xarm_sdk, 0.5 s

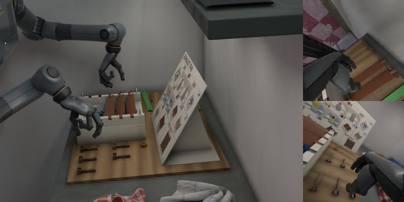R 355 -124 123, 1 -1 -100, 96 -28 1, 45, tips 17 16 123, 26 77 125, 6 77 124, -13 41 66. L 453 391 123, 41 0 -91, 91 1 41, 43, tips 16 -17 124, 26 -76 125, 6 -76 124, -13 -40 67. Base. Camera 496 -1497 741, 5 93 -36, 100 -8 -5
right.set_servo_cartesian([355.1, -123.6, 122.5, 179.3, 0.7, 73.9])
right.set_gripper_position(394)
right.move_thumb(16.6, 16.2, 123.2)
right.move_index(26.3, 77.2, 124.8)
right.move_middle(5.6, 77.2, 124.4)
right.move_ring(-13.1, 40.5, 66.3)
left.set_servo_cartesian([452.7, 390.6, 123.4, 155.7, 0.2, 90.2])
left.set_gripper_position(378)
left.move_thumb(16.3, -17.3, 123.6)
left.move_index(26.2, -76.5, 124.7)
left.move_middle(5.6, -76.5, 124.3)
left.move_ring(-13.1, -40.1, 66.6)
base.move(0.0, 0.0, 0.0)

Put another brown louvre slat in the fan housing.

right.set_servo_cartesian([355.3, -123.6, 122.2, 179.3, 0.7, 73.9])
right.set_gripper_position(397)
right.move_thumb(16.7, 16.1, 123.2)
right.move_index(26.5, 78.0, 124.0)
right.move_middle(5.6, 77.4, 124.2)
right.move_ring(-13.2, 40.5, 66.4)
left.set_servo_cartesian([453.0, 391.5, 65.9, 155.7, 0.2, 90.3])
left.move_thumb(16.5, -17.9, 123.6)
left.move_index(26.1, -76.4, 124.7)
left.move_ring(-13.3, -40.4, 66.2)
